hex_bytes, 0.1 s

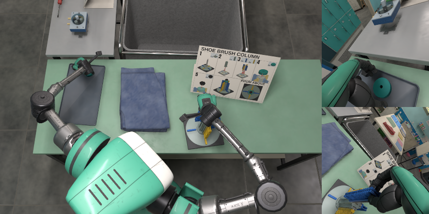R 199 1180 448, 17 99 0, -11 2 99, 11, tips 15 33 124, 24 58 126, 6 59 125, -10 43 56, -22 42 51. L -409 1464 806, 12 99 9, 73 -2 -68, 70, tips 15 -4 125, 24 -89 125, 6 -89 125, -10 -40 66, -21 -40 59. Base. Camera 1531, 1 93 36, 100 -1 0

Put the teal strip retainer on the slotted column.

7FB805823800800800FFF8008008008008008007F77F28008008008008008008007F07D581480E7F67E7448800800800800800800800800800800800800800800800800800800
